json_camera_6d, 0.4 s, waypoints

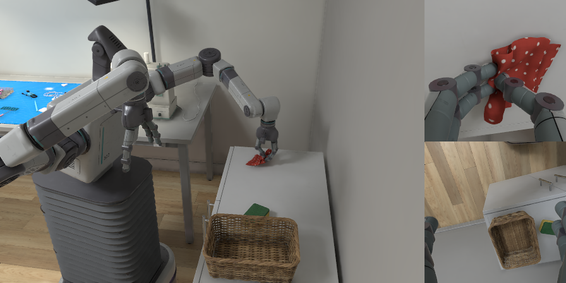R -191 27 1030, 3 86 51, 37 -48 80, 126, tips 0 -75 146, 12 74 147, -12 74 147. L 229 64 1629, 3 86 50, -91 -19 38, 0, tips 0 7 145, 12 -6 147, -12 -6 147. Camera 926, -3 -86 -51
{"right": {"position": [-0.191, 0.027, 1.030], "rotation": [-0.930, -0.164, 0.327, 0.366, -0.479, 0.798], "gripper": 0.126, "thumb": [0.000, -0.075, 0.146], "index": [0.012, 0.074, 0.147], "middle": [-0.012, 0.074, 0.147]}, "left": {"position": [0.229, 0.064, 1.629], "rotation": [-0.424, 0.465, -0.777, -0.905, -0.193, 0.379], "gripper": 0.000, "thumb": [0.000, 0.007, 0.145], "index": [0.012, -0.006, 0.147], "middle": [-0.012, -0.006, 0.147]}}

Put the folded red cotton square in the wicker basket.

{"right": {"position": [-0.192, 0.027, 1.030], "rotation": [-0.930, -0.163, 0.328, 0.365, -0.479, 0.798], "gripper": 0.126, "thumb": [0.000, -0.075, 0.146], "index": [0.012, 0.074, 0.147], "middle": [-0.012, 0.074, 0.147]}, "left": {"position": [0.216, 0.026, 1.531], "rotation": [-0.786, 0.353, -0.508, -0.611, -0.318, 0.725], "gripper": 0.000, "thumb": [0.000, -0.002, 0.142], "index": [0.012, 0.002, 0.143], "middle": [-0.012, 0.003, 0.144]}}
